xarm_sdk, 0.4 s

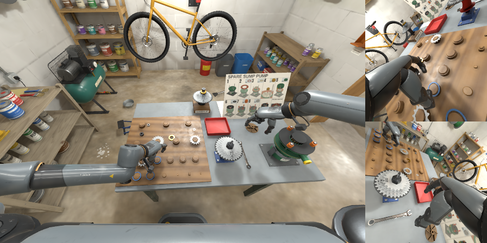R 504 -357 208, 0 -1 -100, 61 80 -1, 50, tips 16 1 124, 28 91 125, 6 44 75, -13 40 66. L 421 131 66, 1 1 -100, -87 50 0, 30, tips 17 -14 109, 27 -78 110, 6 -44 75, -13 -40 67. Base. Head 0 50. Camera 127 0 706, 64 0 -77, 0 -100 0
right.set_servo_cartesian([503.5, -356.9, 208.0, -179.6, 0.1, 142.7])
right.set_gripper_position(442)
right.move_thumb(16.4, 1.2, 123.9)
right.move_index(27.6, 91.2, 125.1)
right.move_middle(5.6, 44.0, 74.7)
right.move_ring(-13.1, 40.3, 66.4)
left.set_servo_cartesian([421.4, 130.9, 65.7, -179.8, 0.7, -119.9])
left.set_gripper_position(270)
left.move_thumb(17.1, -14.0, 109.0)
left.move_index(26.8, -78.3, 109.7)
left.move_middle(5.6, -43.6, 75.0)
left.move_ring(-13.1, -40.3, 66.9)
base.move(0.0, 0.0, 0.0)
head.move(-0.1, 50.4)

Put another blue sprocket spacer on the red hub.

right.set_servo_cartesian([503.7, -357.4, 207.6, -179.5, 0.1, 142.7])
right.set_gripper_position(440)
right.move_thumb(16.6, 1.9, 123.9)
right.move_index(27.5, 91.4, 125.1)
right.move_middle(5.6, 44.0, 74.8)
right.move_ring(-13.2, 40.3, 66.5)
left.set_servo_cartesian([420.3, 140.5, 61.2, -179.8, 0.7, -119.3])
left.set_gripper_position(272)
left.move_thumb(17.3, -14.3, 109.0)
left.move_index(26.4, -78.5, 109.8)
left.move_middle(5.6, -43.7, 75.1)
left.move_ring(-13.1, -40.3, 67.0)
head.move(-0.2, 50.4)
